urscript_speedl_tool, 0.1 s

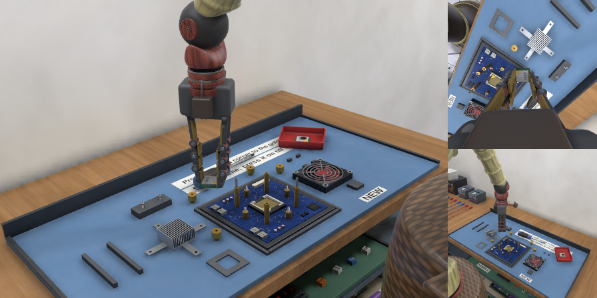R -46 479 894, -1 100 0, -98 -1 20, 29. Camera 596, -2 43 90, 100 4 0

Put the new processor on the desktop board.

speedl(in_tool([-0.114, -0.183, -0.006, 0.00, -0.02, 0.89]), a=5)
rq_move(210)
